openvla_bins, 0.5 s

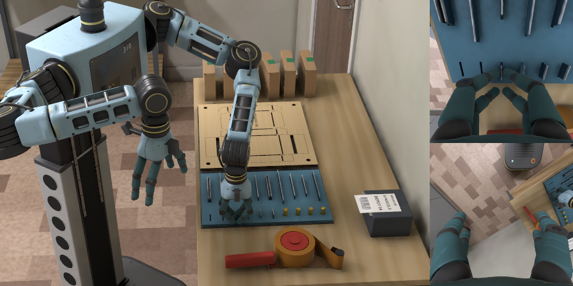R -121 83 1433, 1 82 58, 53 -49 69, 112, tips 19 -66 131, 19 66 131, -19 66 131, -19 -66 131. L 59 206 1838, 2 82 57, 100 -4 2, 3, tips 19 9 131, 19 -10 131, -19 -11 131, -19 10 131. Base. Camera 2056, -2 -82 -57

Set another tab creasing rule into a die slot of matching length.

128 128 128 128 128 128 255 128 128 128 128 128 128 128 128 128 128 128 128 128 129 128 128 128 128 0 128 124 127 128 133 126 128 132 127 128 123 126 128 128 128
